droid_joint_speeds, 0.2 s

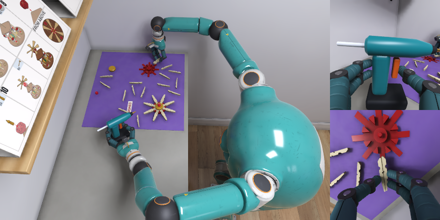R joints 99 88 -72 70 -82 89 -137, 557 -512 34, 1 -2 -100, 80 -60 2, 10, tips 0 -16 146, 12 11 147, -12 11 147. L joints 134 61 -130 111 -53 -42 -109, 630 28 115, 67 -74 -8, -74 -67 -1, 46, tips 0 33 146, 12 -31 147, -12 -31 147. Torso joints 381. Base. Camera 311 537 1067, 11 -56 -82, -98 -19 -1

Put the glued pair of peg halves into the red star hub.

[-0.06, -0.01, -0.01, 0.01, 0.02, -0.06, 0.14, 1.00, 0.000, 0.000, 0.000, 0.000, 0.000, 0.000, 0.000, 0.000, 0.000, 0.00, 0.00, 0.00, 0.00, 0.00, 0.00, 0.00, 0.75, 0.000, 0.000, 0.000, 0.000, 0.000, 0.000, 0.000, 0.000, 0.000, 0.000, 0.000, 0.000, 0.00]
